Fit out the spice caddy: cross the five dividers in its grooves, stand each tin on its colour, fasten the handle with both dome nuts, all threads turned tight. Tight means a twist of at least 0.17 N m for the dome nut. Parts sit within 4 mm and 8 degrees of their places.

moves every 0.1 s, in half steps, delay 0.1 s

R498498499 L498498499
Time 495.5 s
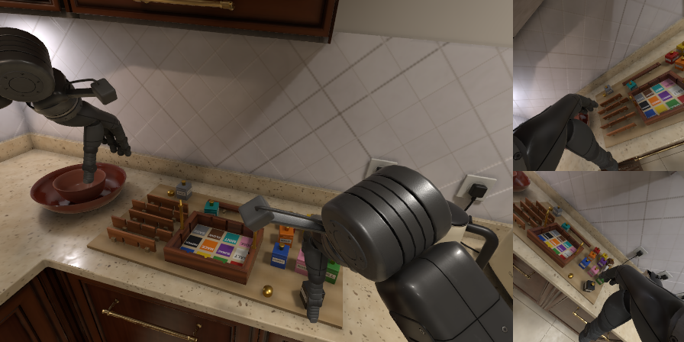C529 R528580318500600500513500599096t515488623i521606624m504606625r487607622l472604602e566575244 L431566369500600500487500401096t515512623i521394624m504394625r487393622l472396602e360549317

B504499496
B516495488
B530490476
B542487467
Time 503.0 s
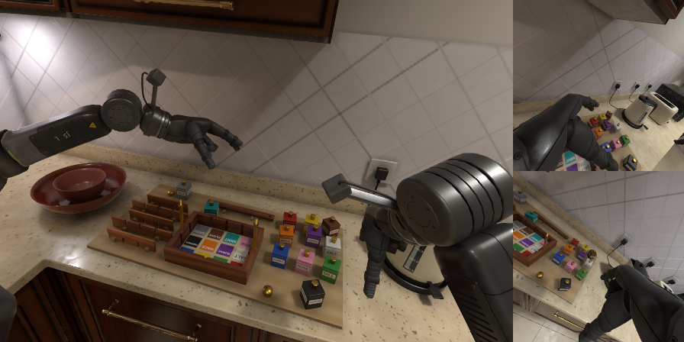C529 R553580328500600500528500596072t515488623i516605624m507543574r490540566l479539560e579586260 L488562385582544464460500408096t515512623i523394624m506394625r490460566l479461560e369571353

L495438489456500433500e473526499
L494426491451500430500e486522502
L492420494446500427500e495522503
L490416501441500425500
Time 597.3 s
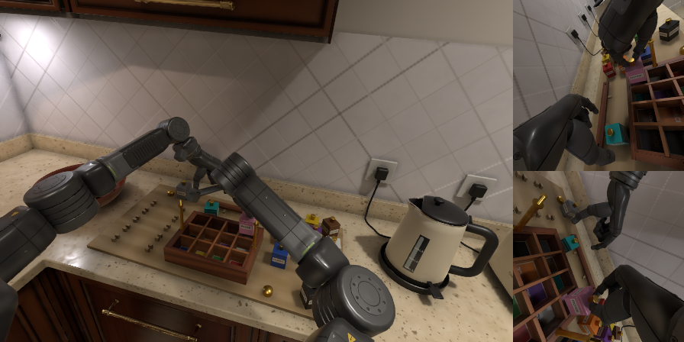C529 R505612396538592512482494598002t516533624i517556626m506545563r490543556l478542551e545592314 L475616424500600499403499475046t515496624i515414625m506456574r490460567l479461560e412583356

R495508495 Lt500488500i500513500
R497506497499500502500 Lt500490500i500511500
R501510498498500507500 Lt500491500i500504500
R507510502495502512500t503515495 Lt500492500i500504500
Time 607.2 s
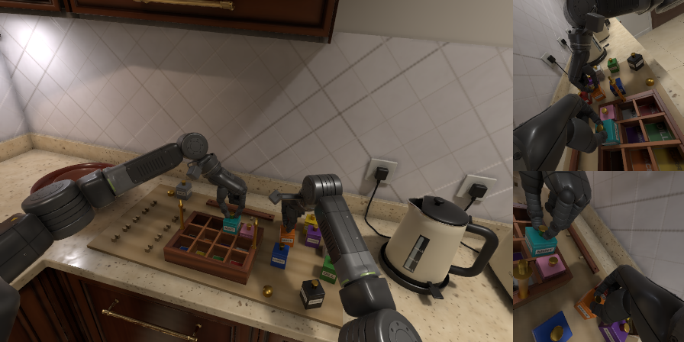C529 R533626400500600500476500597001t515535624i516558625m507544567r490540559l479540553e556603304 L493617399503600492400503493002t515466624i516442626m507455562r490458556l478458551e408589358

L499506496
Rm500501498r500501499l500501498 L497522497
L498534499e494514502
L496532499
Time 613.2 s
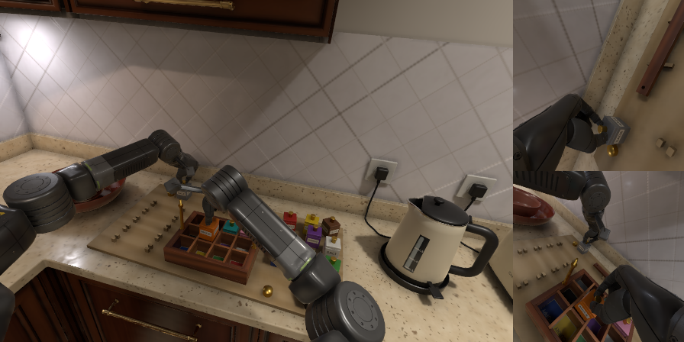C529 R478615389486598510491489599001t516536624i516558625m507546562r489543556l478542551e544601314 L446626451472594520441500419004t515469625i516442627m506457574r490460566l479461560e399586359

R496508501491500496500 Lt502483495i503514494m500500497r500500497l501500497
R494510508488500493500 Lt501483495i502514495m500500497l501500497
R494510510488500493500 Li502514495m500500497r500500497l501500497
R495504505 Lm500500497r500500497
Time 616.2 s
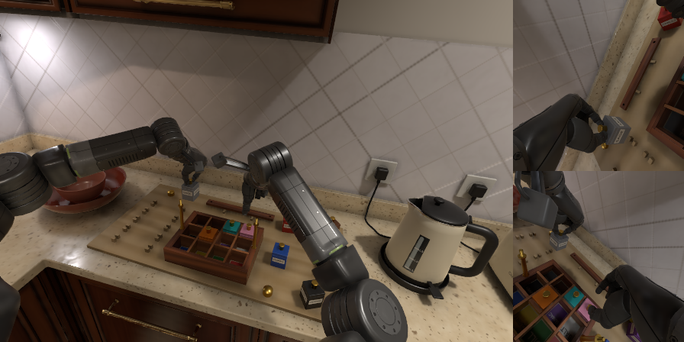C529 R507605393486599501502499600014t515527624i515568626m506544572r490541564l478540557e553594308 L460608424473594520440499420002t515466624i517442626m506455563r490457556l478458551e390573357

R592502443499510504500m500500502r500500502l501500502 L547478405i501515494e512472491
R581526437499510504500 L544488414
R557562450499508502500r500499501 L527512443498502501500
R533584469l500499501 L510528475
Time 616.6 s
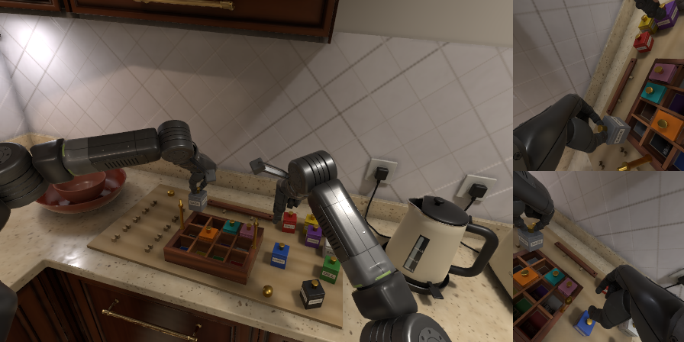C529 R526607382483599502510499600014t515527624i515568626m506544574r490541566l479540559e565599294 L469605406472594519440498420002t515466624i516443626m506455563r490457556l478458551e392569355

R509580487498502501500 L497526497498500499500
R499558496
R495528497
Rl501500500
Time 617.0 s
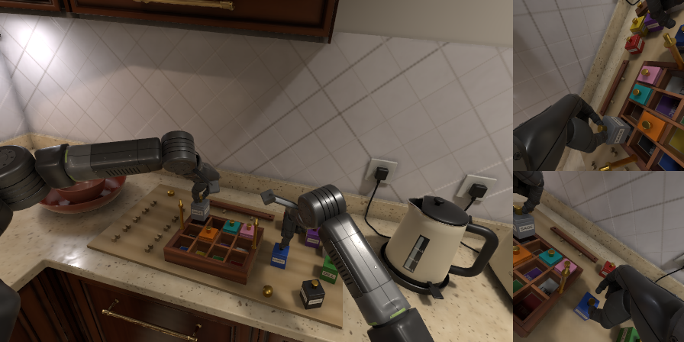C529 R528622380482598501511500599014t515527624i515568626m506544574r490540566l478539560e567605290 L469609405473595518440498420002t515466624i516443626m506455563r490457556l478458551e391570356

L499496496
hold
hold
hold
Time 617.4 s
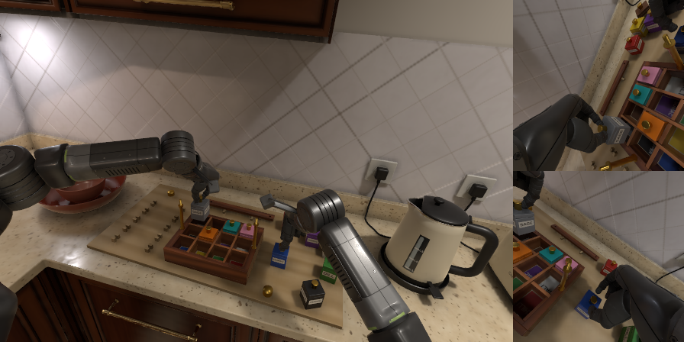C529 R528622380482598502511500599014t515527624i515568626m506544574r490540566l479539560e567605290 L470609405473595518440498420002t515466624i516443626m506455563r490457556l478458551e392570356

hold
R496496499 L496500501
hold
hold
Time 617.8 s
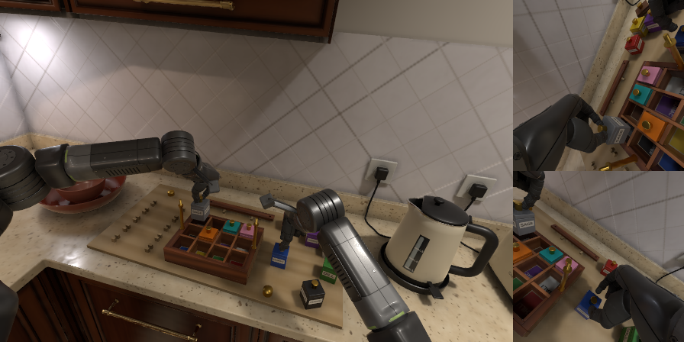C529 R528622380482598502511500599014t515527624i515568626m506544574r490540566l479539560e567605290 L470609405473595518440498420002t515466624i516443626m506455563r490457556l478458551e392571356

L496496499
hold
R498498499
R498504499t500504500i501494500 L497502497504500501500
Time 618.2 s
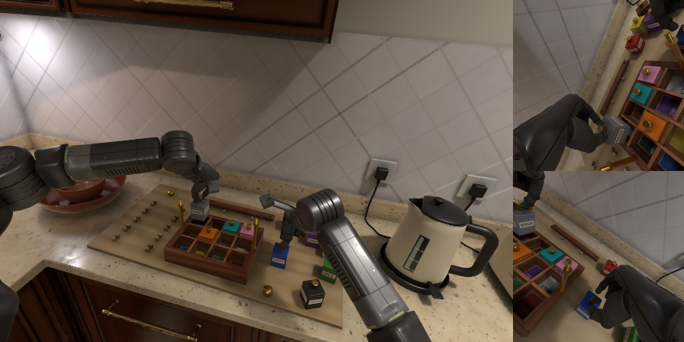C529 R528622380483598502511500599014t515527624i515568626m506544574r490540566l479539560e567605290 L469609405473595518440498420002t515466624i516443626m506455563r490457556l478458551e391571356

R496512501 L498510494512500505500
R498518501i500494500 L500516494514502507500
R498516499t499503500i500494500 L500516494514502507500
R498510499t499503500i500494500 L500514494509500504500
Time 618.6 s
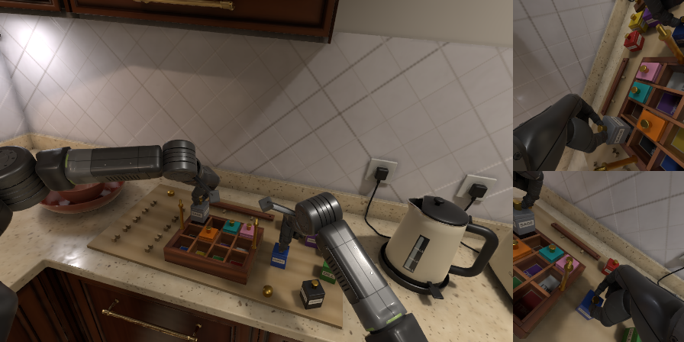C529 R528626380483598502511500599007t515531624i515561626m506544574r490540566l479539560e567607289 L469612405470592526439502421002t515466624i516443626m506455563r490457556l478458551e391571356

Ri501494500 L500510492
R498498499t500504500i500498499 L498508494
Rt501503499i501494498 L498510499497500497500
Rt501508497i502489496m500500498r500500498l500501498 L495510503490500494500
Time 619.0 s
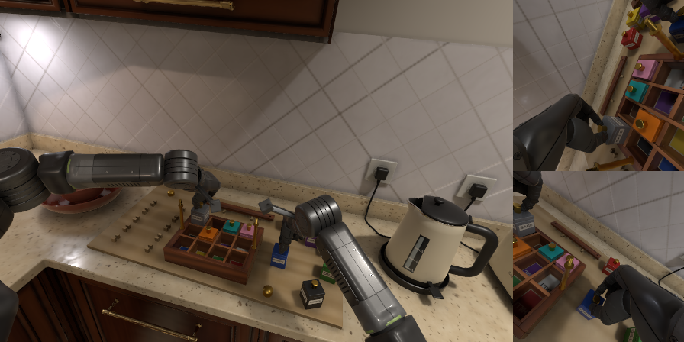C529 R528626380483598502511500599004t515532624i516558626m506544574r490540566l479539560e567607289 L470615404469591527439503421002t515466624i516443626m506455563r490457556l478458551e392572357

Rt502513496i503484495m500500497r500500497l501500497 L492510508486500493500
Rm500500497 L492506508488500493500
Rt502514496i502487495m500500497r500500497l501500497
Rm500500497r500500497 L496498501
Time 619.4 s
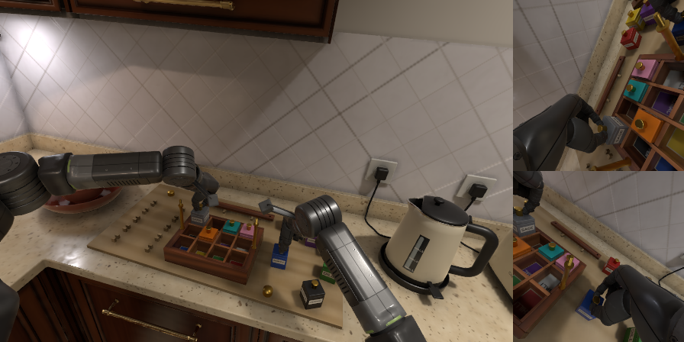C529 R528626380483598502511500599002t515532624i517556626m506544571r490540563l479539557e567607289 L469617405473594520440499420002t515466624i516443626m506455563r490457556l478458551e390574357

Rm500500497l500500498 L498498499
Rm500500497r500500497l500500498
L498500499
Rm500500497r500501497l500501498 L498514499e500502500
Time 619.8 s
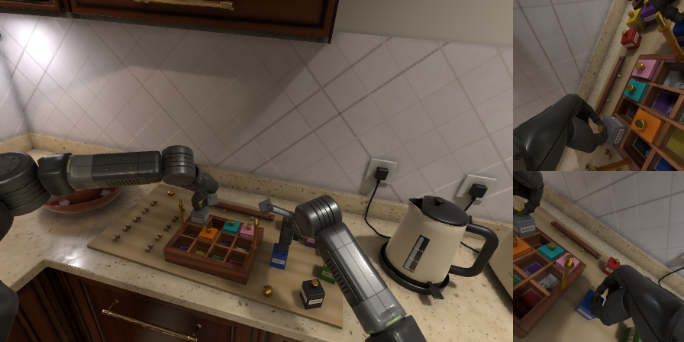C529 R528626380483598502511500599002t515532624i517556625m506544567r490540560l479539554e567607289 L469617406473594520439500420002t515466624i516443626m506455563r490457556l478458551e390575357

L498530499
L497534497
Rm500500497r500501498l500501498 L497528497
L498516499
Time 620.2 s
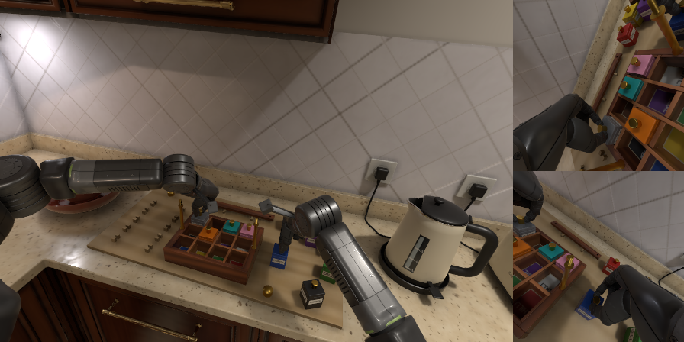C529 R528626380483598502511500599002t515532624i517556625m506544565r490541558l478540552e567608289 L469623405473594520439500420002t515466624i516443626m506455563r490457556l478458551e390577358

hold
Rm500501499r500502499l500501500
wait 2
R498492499 L498496499t500492498i501507498
R498488499 Lt500499500i500500501
R498480499 L498494499t500501500i500499500
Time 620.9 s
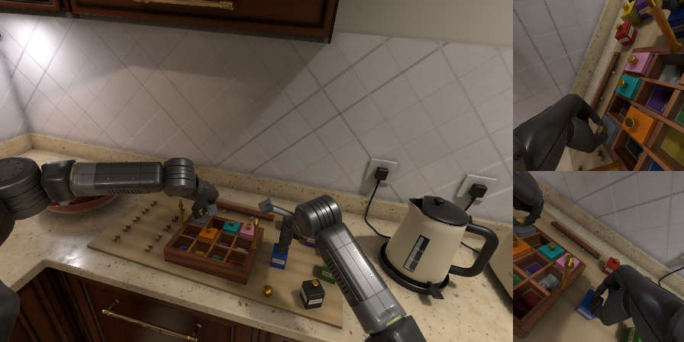C529 R528626380483598502511500599003t515532624i517556625m506545562r490543556l478542551e567607290 L469624406473594520440499420003t515466625i516442626m506455563r490457556l478458551e390577358

R497476497 L498490499t500502500i500499500
R495466495e499480504 L498474499t500502500i500499499
R492456492 L497456497t500502499i499498499
R484440488 L497438497t500507500i499491499m500501504r500502503l501502502
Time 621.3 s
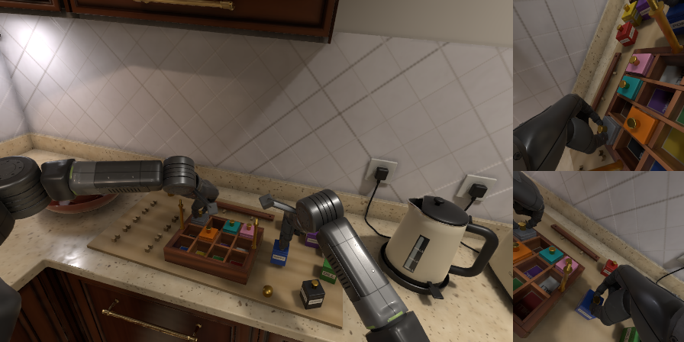C529 R528621380482598502511500599003t515532624i517556625m506545562r490543556l478542551e567604290 L469621406473594520440500420007t515469625i516440626m506455563r490457556l478458551e390575357

R474432478 L495426495t500505500i499492500r500501503l500501502
R453436463t503514496 L484410494499502498500t500503500m500501508r500502507l501502505
R434448447499500498500 L467404486497502497500i500499500m500500505r500500504l500501503e476456486
R417464437 L440414476494504493500m500500504r500501503l501502504
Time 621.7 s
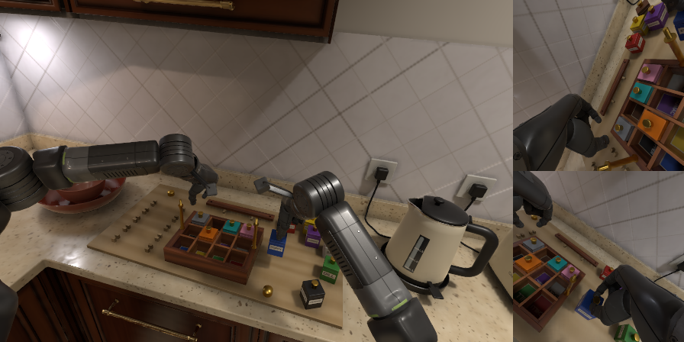C529 R520608373483599502511500599003t515532624i517556625m506545562r490543556l478542551e566599292 L466603404474595519439500421015t515474624i515432626m507456570r490459562l479460555e388568355

R409474437498500499500 L419430466491506490500m500500502r500500502l500501503
R402482449498502499500 L401460460491506488500m500500502
R398484465e465478546 L394478459488506487500m500500502r500500502l500500502
R393486485498502499500e453474558 L392488458488508487500m500500502r500500502
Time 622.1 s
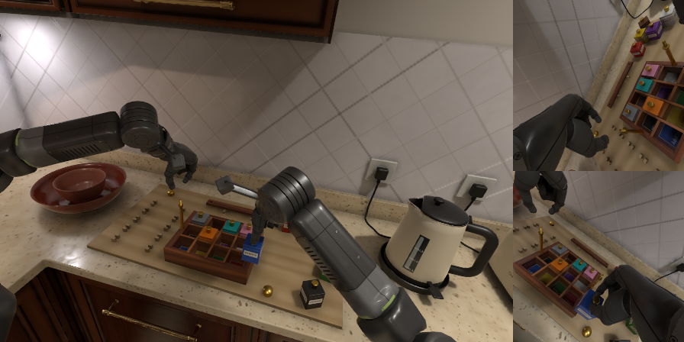C529 R503604363484599502512500599003t516532624i517556625m506545562r490543556l478542551e562595298 L452594398482597516436500423014t515474624i515432625m507457572r490459564l478461558e368567351

R393488503e435472569 L391490456486508487500m500500502l500500501
R395490525e424476572 L393490454486508487500r500501501
R402494542498500499500e420478566 L393490456486508487500r500501501
R409494557 L395488455486508487500
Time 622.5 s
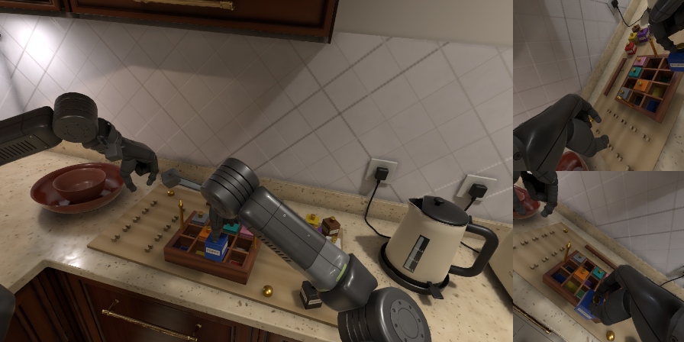C529 R482602365485599500513502599003t516532624i517556625m506545562r490543556l478542551e548590312 L430592389492599508432500427014t515474624i515432625m507457574r490460566l478461559e346573343

R416498567500502500500 L400490458487506489500
R427508567500502500500t503515495i502488496 L422492464490506492500
R439520559 L448494474493504496500
R465530538 L476496486495502497500
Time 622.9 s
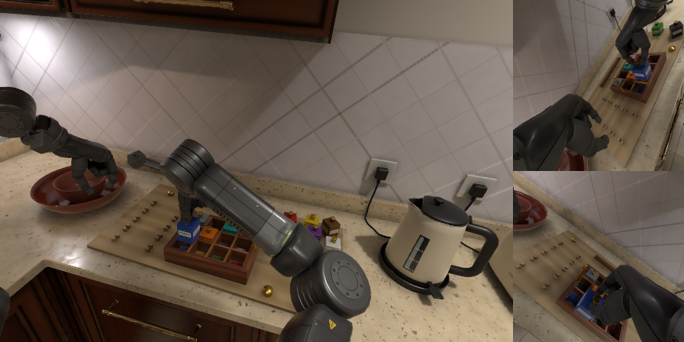C529 R465603379486599499514503599003t516533624i517556626m506545562r490543556l478542551e531588321 L412590381499600501428500430014t515474624i515432625m507457574r490460566l478461559e333578333

R488534516
R502524501
hold
hold
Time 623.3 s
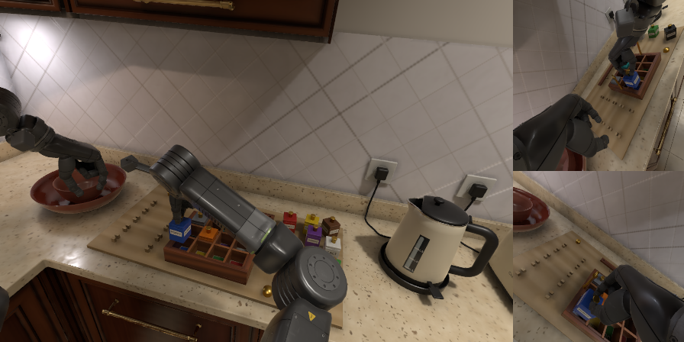C529 R462609383485599499514503599002t516533624i517557626m506545562r490543556l478542551e530591322 L410590380500600500428500430014t515474624i515432625m507457574r490460566l478461559e332579332

hold
hold
hold
R503498497
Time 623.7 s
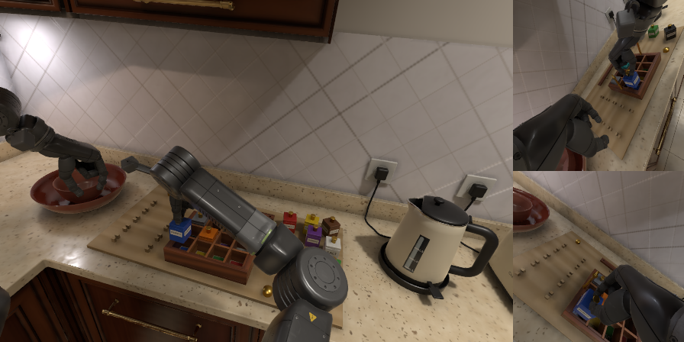C529 R462609383485599499514503599002t516533624i517557626m506545562r490543556l478542551e530591322 L410590380500600499428500430014t515474624i515432625m507457574r490460566l478461559e332579332

R507498496 L507496496
R507498494
hold
hold
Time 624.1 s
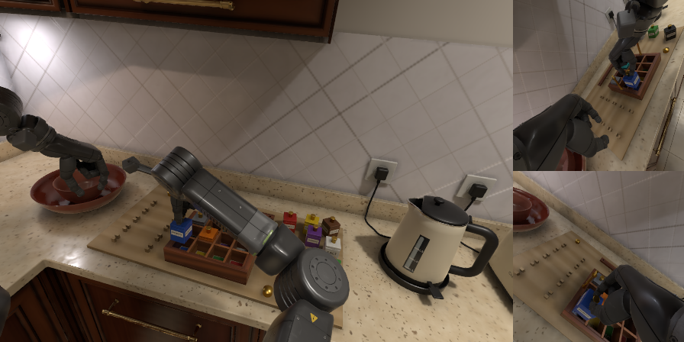C529 R462609382485599499514503599002t516533624i517557626m506545562r490543556l478542551e531591322 L411590380500600499428500430014t515474624i515432625m507457574r490460566l478461559e332579332

L501498496
hold
R503500497
R506510498499498504500
R510520499500494508500
R508522498
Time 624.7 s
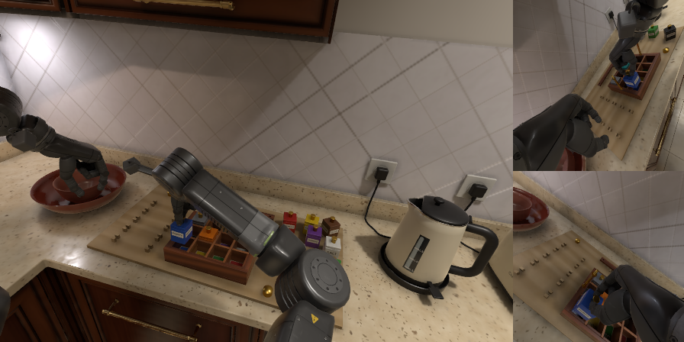C529 R463611382484599499513503599002t516533624i517557626m506545562r490543556l478542551e532593321 L411590380500600499428500430014t515474624i515432625m507457574r490460566l478461559e332579332

R506516498
R504510499
R506504500
R503506497503500495500
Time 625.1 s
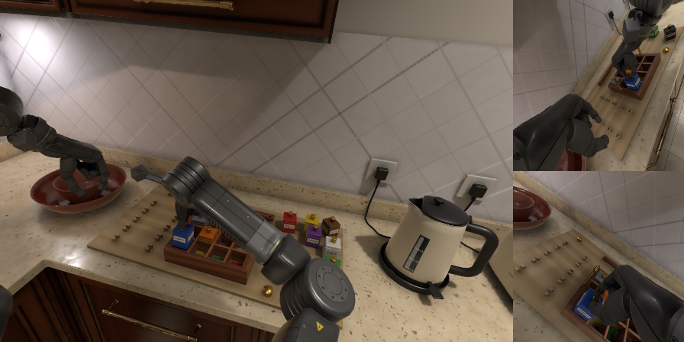C529 R464614383482598499511503599002t516533624i517557626m506545562r490543556l478542551e534596321 L411590380500600499428500430014t515474624i515432625m507457574r490460566l478461559e332579332

R498508494504500493500
R492510492507500488500e493490504
R490508492507500488500 Le499496498
hold
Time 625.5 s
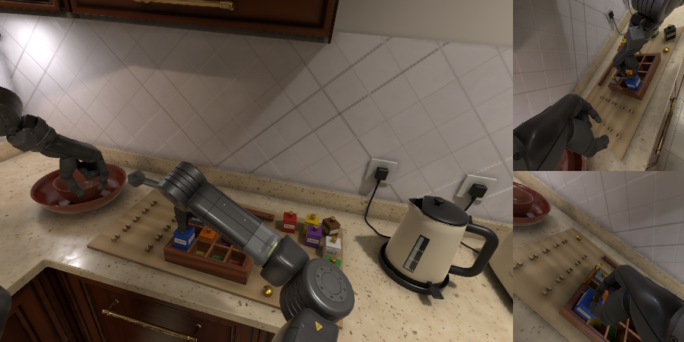C529 R463617382488599502511499599002t516533624i517557626m506545562r490543556l478542551e533594321 L411590380500600499428500430014t515474624i515432625m507457574r490460566l478461559e332579332

R499498496
hold
hold
R501516498
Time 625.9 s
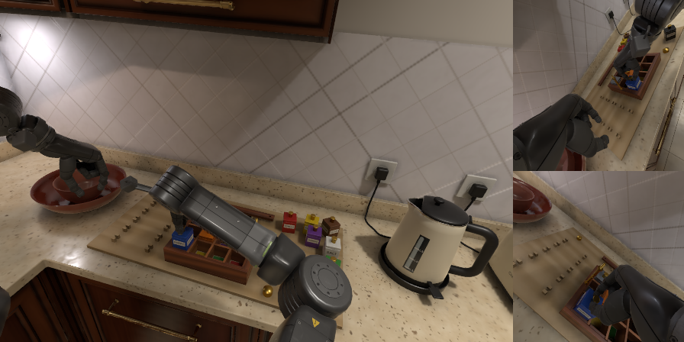C529 R463617382490599503511498599002t516533624i517557626m506545562r490543556l478542551e532594321 L411590380500600499428500430014t515474624i515432625m507457574r490460566l478461559e332578332

R501532496
R501536496
R501526498
R501514498
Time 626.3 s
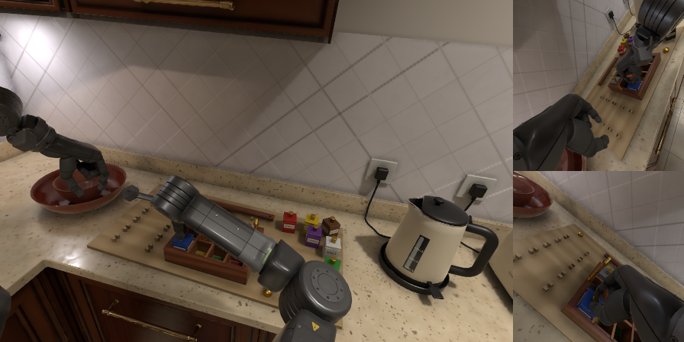C529 R462623382490599503511498599002t516533624i517557626m506545562r490543556l478542551e533598321 L411590380500600499428500430014t515474624i515432625m507457574r490460566l478461559e332578332

hold
hold
R501496498t501510497i501490496
R501494498t500503499i500496499
R501492498t500499500i500501500
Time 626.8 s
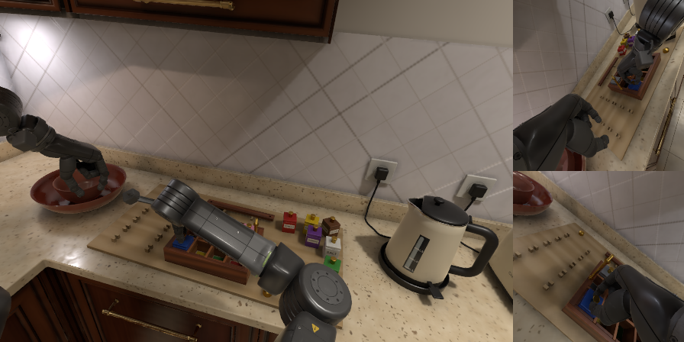C529 R462624382490599503511498599003t516533624i517557626m506545562r490543556l478542551e533599321 L411590380500600499428500430014t515474624i515432625m507457574r490460566l478461559e332578332

R501490498t500499500i500501500
R501476498t500498500i500502500
R506460500t500498500i500502500
R530454513499496498500t500494500i499507500m500500502r500499501l500499501
